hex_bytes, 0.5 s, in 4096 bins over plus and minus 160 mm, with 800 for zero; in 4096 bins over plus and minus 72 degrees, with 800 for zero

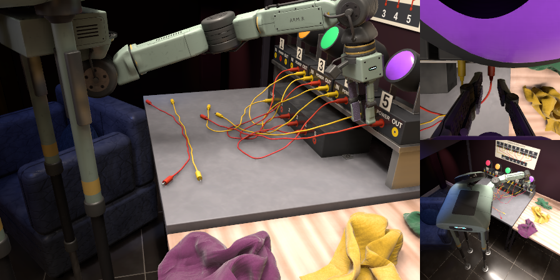R 369 347 847, 22 97 -5, 21 -10 -97, 26. Base. Camera 516, 0 44 90, 100 0 0

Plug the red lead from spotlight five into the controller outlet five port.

47F4396468837F45E1C7F800800800
